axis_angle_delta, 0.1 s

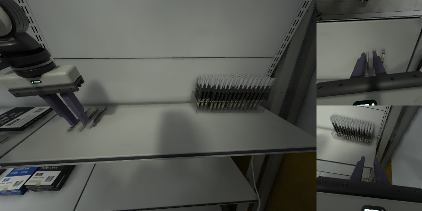R 405 -404 1313, 70 23 -67, 31 -95 0, 30. L 358 329 1153, 20 3 -98, -38 92 -5, 24. Base. Head 13 31. Camera 158 21 1367, 84 20 -51, 23 -97 0

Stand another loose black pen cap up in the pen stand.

right position: 0.0 0.0 -0.1; rotation: -0.47 0.50 -0.73 0.1
left position: -1.1 1.5 -0.6; rotation: 0.13 0.69 -0.71 7.0
base: 0.0 0.0 0.0
